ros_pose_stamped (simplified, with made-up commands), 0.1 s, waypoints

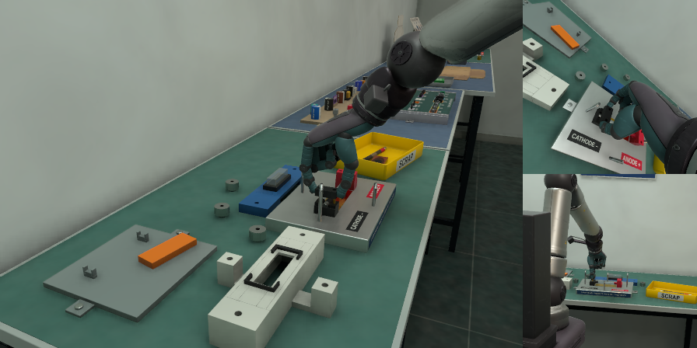R 573 30 69, 0 0 -100, 99 17 0, 19, tips 15 22 124, 16 67 125, 7 45 63, -10 42 56, -22 42 51. Camera 269 613 346, 56 -75 -36, -80 -60 0
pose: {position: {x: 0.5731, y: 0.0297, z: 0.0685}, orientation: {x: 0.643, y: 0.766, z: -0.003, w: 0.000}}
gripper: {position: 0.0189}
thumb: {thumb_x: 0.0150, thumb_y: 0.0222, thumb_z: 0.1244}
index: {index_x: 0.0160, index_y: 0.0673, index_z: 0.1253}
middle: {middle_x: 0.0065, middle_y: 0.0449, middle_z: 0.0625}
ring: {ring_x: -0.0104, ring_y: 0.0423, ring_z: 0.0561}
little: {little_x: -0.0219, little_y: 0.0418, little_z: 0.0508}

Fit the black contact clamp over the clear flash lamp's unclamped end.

pose: {position: {x: 0.5727, y: 0.0298, z: 0.0632}, orientation: {x: 0.640, y: 0.768, z: -0.002, w: 0.001}}
gripper: {position: 0.0046}
thumb: {thumb_x: 0.0170, thumb_y: 0.0396, thumb_z: 0.1205}
index: {index_x: 0.0180, index_y: 0.0504, index_z: 0.1205}
middle: {middle_x: 0.0065, middle_y: 0.0441, middle_z: 0.0639}
ring: {ring_x: -0.0106, ring_y: 0.0425, ring_z: 0.0559}
little: {little_x: -0.0215, little_y: 0.0418, little_z: 0.0508}
